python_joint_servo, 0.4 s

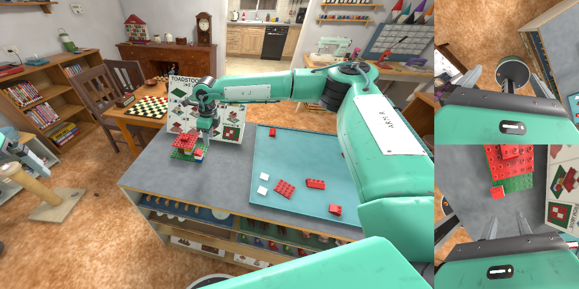R joints 103 26 -105 90 -79 81 1, 623 -90 133, 0 0 -100, 88 -48 0, 43. L joints 113 77 -89 124 108 -106 73, 416 379 265, -1 0 -100, 39 -92 0, 110. Torso joints 624. Base. Camera 136 -17 560, 71 -16 -68, -22 -98 0
right.servo_j([1.793, 0.446, -1.836, 1.577, -1.375, 1.405, 0.016])
right.gripper.move(0.043)
left.servo_j([1.967, 1.348, -1.549, 2.171, 1.882, -1.856, 1.268])
left.gripper.move(0.110)
torso.move(0.624)
base.move(0.000, 0.000, 0.000)

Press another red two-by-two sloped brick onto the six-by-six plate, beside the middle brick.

right.servo_j([1.825, 0.740, -1.888, 1.925, -1.443, 1.372, 0.135])
left.servo_j([1.965, 1.349, -1.551, 2.171, 1.880, -1.854, 1.266])
